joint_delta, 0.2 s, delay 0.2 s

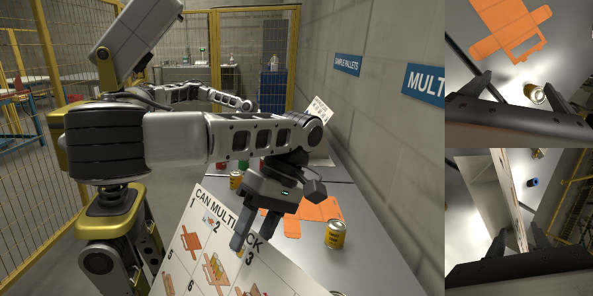R joints 126 59 -129 98 -74 111 -90, 356 -392 245, -42 -26 -87, -74 -45 50, 49. L joints 87 60 -97 96 109 -60 -31, 477 222 130, 10 -46 -88, -87 -46 15, 110. Torso joints 474. Base. Camera 301 -742 563, 4 93 -37, 100 -5 -2

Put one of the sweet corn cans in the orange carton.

R506498493500503498499500 L663413297612436499612500 T499
